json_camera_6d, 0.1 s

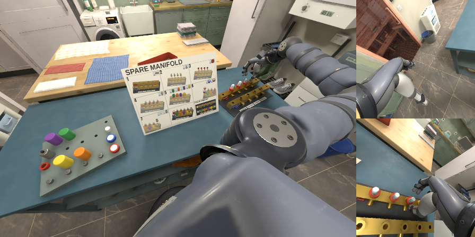R 408 -246 692, 0 61 79, -25 -77 59, 39, tips 13 20 124, 24 73 125, 7 73 125, -10 42 60, -21 39 54. L -568 405 40, 0 61 79, 96 22 -16, 96, tips 15 12 123, 21 -106 124, 4 -106 125, -12 -107 122, -28 -104 102. Base. Head -45 52. Camera 517, 0 -61 -79
{"right": {"position": [0.408, -0.246, 0.692], "rotation": [-0.968, 0.197, -0.154, -0.250, -0.770, 0.588], "gripper": 0.039, "thumb": [0.013, 0.020, 0.124], "index": [0.024, 0.073, 0.125], "middle": [0.007, 0.073, 0.125], "ring": [-0.010, 0.042, 0.060], "little": [-0.021, 0.039, 0.054]}, "left": {"position": [-0.568, 0.405, 0.040], "rotation": [0.271, -0.762, 0.588, 0.963, 0.216, -0.164], "gripper": 0.096, "thumb": [0.015, 0.012, 0.123], "index": [0.021, -0.106, 0.124], "middle": [0.004, -0.106, 0.125], "ring": [-0.012, -0.107, 0.122], "little": [-0.028, -0.104, 0.102]}, "base": [0.000, 0.000, 0.000], "head": [-0.791, 0.916]}

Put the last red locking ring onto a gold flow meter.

{"right": {"position": [0.379, -0.246, 0.651], "rotation": [-0.940, 0.270, -0.210, -0.342, -0.747, 0.570], "gripper": 0.039, "thumb": [0.014, 0.020, 0.124], "index": [0.024, 0.075, 0.125], "middle": [0.007, 0.074, 0.125], "ring": [-0.009, 0.039, 0.064], "little": [-0.021, 0.039, 0.056]}, "left": {"position": [-0.568, 0.406, 0.040], "rotation": [0.272, -0.762, 0.587, 0.962, 0.217, -0.163], "gripper": 0.096, "thumb": [0.015, 0.012, 0.123], "index": [0.021, -0.106, 0.124], "middle": [0.004, -0.106, 0.125], "ring": [-0.012, -0.107, 0.122], "little": [-0.028, -0.104, 0.102]}, "base": [0.000, 0.000, 0.000], "head": [-0.791, 0.916]}
